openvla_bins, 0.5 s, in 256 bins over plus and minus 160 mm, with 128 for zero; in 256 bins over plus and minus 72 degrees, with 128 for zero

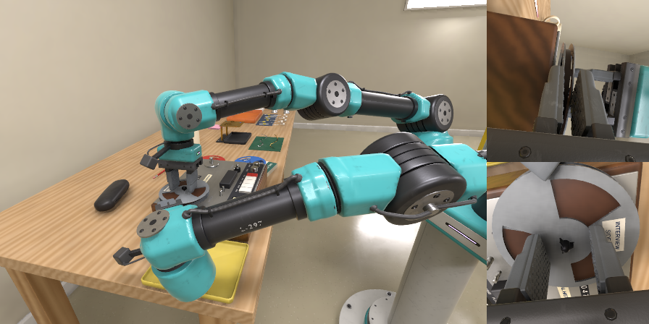R -154 56 612, 1 94 34, -97 -8 22, 39. L -176 107 552, -43 -36 83, -2 -91 -40, 11. Camera 413, -2 -91 -41

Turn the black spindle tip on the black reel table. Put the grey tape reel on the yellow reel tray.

127 108 119 127 126 132 108 128 128 128 128 128 128 1
